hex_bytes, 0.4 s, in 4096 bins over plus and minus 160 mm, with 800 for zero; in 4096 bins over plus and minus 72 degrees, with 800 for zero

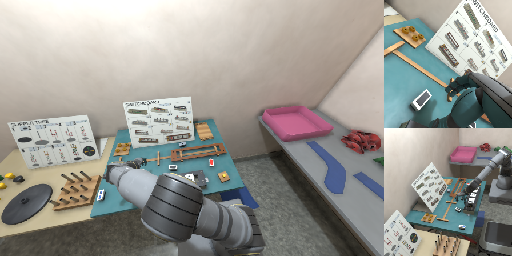R -258 604 318, 0 100 0, 10 0 99, 57, tips 12 5 104, 18 74 105, 3 74 105. Base. Head -10 44. Camera 694, 0 69 72, 100 0 0

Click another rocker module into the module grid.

8A485199B7FE7FC8414A5800800800800800800800800800800800800800800
